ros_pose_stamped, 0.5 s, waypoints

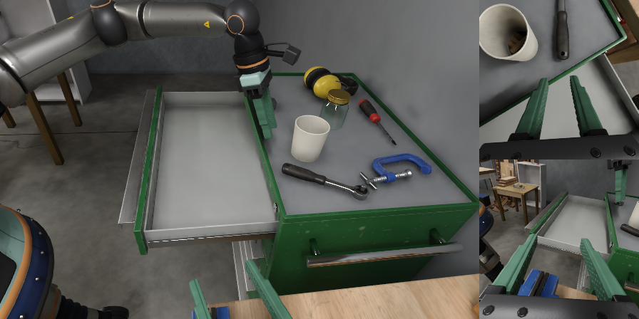R 451 -57 1076, -25 94 -24, 97 26 0, 64. L 584 286 1067, 32 -16 -93, -44 -90 0, 32. Camera 423 -230 1430, 14 74 -65, 99 -13 6
right_pose: {position: {x: 0.4507, y: -0.0574, z: 1.0765}, orientation: {x: -0.480, y: -0.624, z: -0.374, w: 0.490}}
right_gripper: {position: 0.0639}
left_pose: {position: {x: 0.5843, y: 0.2859, z: 1.0674}, orientation: {x: 0.957, y: -0.224, z: 0.178, w: 0.041}}
left_gripper: {position: 0.0318}

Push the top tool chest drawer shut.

right_pose: {position: {x: 0.4505, y: -0.0572, z: 1.0765}, orientation: {x: -0.481, y: -0.624, z: -0.374, w: 0.490}}
left_pose: {position: {x: 0.4836, y: 0.3581, z: 1.0447}, orientation: {x: 0.973, y: -0.165, z: 0.156, w: 0.033}}
left_gripper: {position: 0.0198}
